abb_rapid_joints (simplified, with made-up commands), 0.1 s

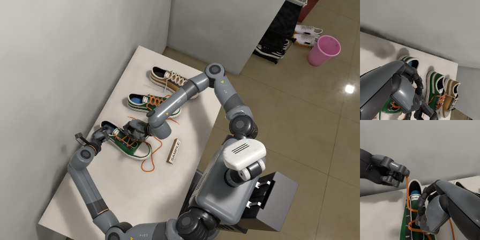R joints 60 56 -67 119 -146 68 -59, 523 -7 130, 20 52 -83, 90 -43 -5, 0, tips 17 39 107, 24 52 108, 6 44 70, -13 41 62. L joints 47 43 -45 70 -69 63 -112, 603 14 185, -31 -94 -13, -53 5 85, 0, tips 17 -41 107, 24 -50 108, 6 -45 64, -14 -43 56. Torso joints 657. Base. Camera 238 274 1452, 8 -35 -93, -86 -50 11
T_ROB_R: MoveAbsJ [60.5,55.8,-66.7,118.9,-146.4,67.8,-58.7], v10, fine, tool0;
T_ROB_R: g_MoveTo 0.0;
T_ROB_R: Set_thumb [16.8,39.0,106.7];
T_ROB_R: Set_index [24.3,51.6,108.3];
T_ROB_R: Set_middle [5.6,43.9,69.6];
T_ROB_R: Set_ring [-13.3,41.2,61.6];
T_ROB_L: MoveAbsJ [46.8,43.3,-44.7,70.4,-69.5,63.2,-112.0], v10, fine, tool0;
T_ROB_L: g_MoveTo 0.0;
T_ROB_L: Set_thumb [16.9,-40.5,107.3];
T_ROB_L: Set_index [24.2,-49.5,108.2];
T_ROB_L: Set_middle [5.6,-45.3,63.6];
T_ROB_L: Set_ring [-13.5,-42.6,56.1];
Set_torso [657.5];
Set_base [0.0,0.0,0.0];

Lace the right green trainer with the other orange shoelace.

T_ROB_R: MoveAbsJ [56.6,55.2,-62.9,118.3,-146.7,67.8,-47.9], v200, fine, tool0;
T_ROB_R: g_MoveTo 3.2;
T_ROB_R: Set_thumb [16.7,32.5,106.9];
T_ROB_R: Set_index [25.4,60.6,109.3];
T_ROB_R: Set_middle [5.6,44.0,73.7];
T_ROB_R: Set_ring [-13.3,40.5,66.2];
T_ROB_L: Set_thumb [18.2,-45.0,105.2];
T_ROB_L: Set_index [24.2,-45.0,105.4];
T_ROB_L: Set_middle [5.6,-45.4,63.6];
T_ROB_L: Set_ring [-13.4,-42.4,56.4];
